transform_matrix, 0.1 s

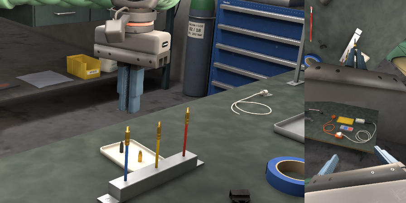R 869 -27 1156, 38 68 -63, 92 -32 22, 110. L 616 792 967, 0 0 -100, -40 -92 0, 7. Camera 1296 867 1220, -94 -5 -34, -8 99 6
right matrix: 0.050 0.923 0.381 0.869 0.665 -0.315 0.677 -0.027 0.745 0.220 -0.630 1.156; gripper: 0.110
left matrix: 0.916 -0.400 0.001 0.616 -0.400 -0.916 0.001 0.792 0.001 -0.001 -1.000 0.967; gripper: 0.007

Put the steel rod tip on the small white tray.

right matrix: 0.049 0.923 0.382 0.869 0.665 -0.315 0.677 -0.027 0.746 0.221 -0.629 1.156
left matrix: 0.839 -0.543 0.001 0.589 -0.543 -0.839 0.000 0.792 0.001 -0.001 -1.000 0.978; gripper: 0.000
